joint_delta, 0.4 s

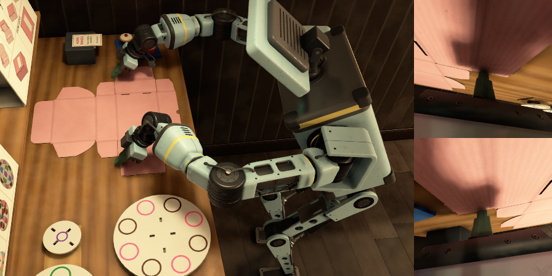R joints 118 36 -87 61 75 -55 21, 773 -304 916, 60 8 -80, -14 99 -1, 0. L joints 122 22 -94 78 58 -71 71, 713 129 916, 60 8 -80, -14 99 -1, 0. Torso joints 361. Base. Camera 533 1065 2092, -7 -66 -74, -100 3 7

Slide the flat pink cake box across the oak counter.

R496607494710442470618501 L502561499669479439592500 B500500500
